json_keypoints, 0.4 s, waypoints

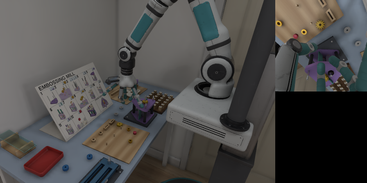R 460 65 166, 1 0 -100, 12 -99 0, 34, tips 0 -26 147, 112 -36 129, 14 20 146, -15 20 146, -112 -36 130. Base. Camera -65 792 686, 47 -75 -46, -83 -55 5
{"arm": {"points": [459.5, 64.7, 286.1, 457.0, 91.6, 166.1, 463.6, 38.1, 166.1], "thumb": [0.0, -25.6, 146.6], "index": [112.4, -36.2, 129.2], "middle": [14.4, 19.9, 146.1], "ring": [-14.6, 19.9, 146.1], "little": [-111.6, -36.3, 130.4]}, "base": [0.0, 0.0, 0.000]}

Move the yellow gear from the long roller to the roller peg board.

{"arm": {"points": [423.2, -16.8, 315.2, 412.9, 13.3, 195.3, 433.0, -46.6, 195.2], "thumb": [0.0, -28.5, 146.7], "index": [112.7, -36.2, 129.0], "middle": [17.0, 23.3, 146.6], "ring": [-17.1, 23.3, 146.7], "little": [-113.1, -36.6, 128.9]}, "base": [0.4, 0.3, 0.000]}
